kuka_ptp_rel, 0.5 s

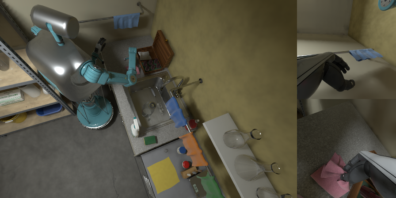R joints 45 28 -49 85 45 -86 -20, 478 -207 64, -14 -45 -88, 51 73 -45, 0, tips 14 39 125, 22 51 126, 4 48 125. L joints 1 12 -50 96 61 69 -72, 427 101 190, 97 21 -11, -11 -2 -99, 33, tips 15 -23 124, 21 -71 125, 4 -71 125. Torso joints 466. Base. Camera -234 -733 1278, 40 14 -91, 61 -78 15

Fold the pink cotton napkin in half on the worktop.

R: PTP_REL {A1 3.21, A2 -5.05, A3 -2.84, A4 -8.01, A5 -1.66, A6 -2.57, A7 -0.57}
L: GRIP(32.7)
